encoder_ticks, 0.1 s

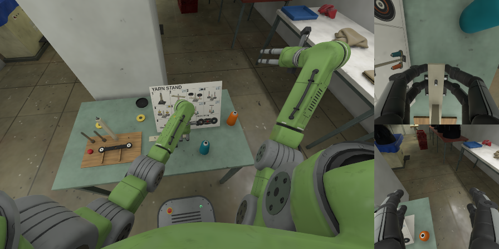R joints 35 -9 90 49 46 -89 99, 622 -471 468, 83 -18 -53, -21 -98 0, 126, tips 18 -74 147, 18 74 147, -18 74 147, -18 -74 147. L joints -30 7 46 41 36 -115 68, 500 -36 77, 0 4 -100, -100 1 0, 27, tips 18 20 146, 18 -22 146, -18 -22 146, -18 21 146. Torso joints 763. Base. Camera 102 -11 836, 53 -6 -85, -12 -99 0
2441,1945,3077,2604,2570,1030,3171,126,18,-74,147,18,74,147,-18,74,147,-18,-74,147,1705,2127,2567,2509,2460,738,2821,27,18,20,146,18,-22,146,-18,-22,146,-18,21,146,763,0,0,2048

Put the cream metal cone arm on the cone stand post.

2441,1944,3077,2605,2570,1031,3171,126,18,-74,147,18,74,147,-18,74,147,-18,-74,147,1704,2135,2541,2505,2439,773,2805,11,18,9,142,18,-6,141,-18,-7,141,-18,8,141,764,0,0,2048
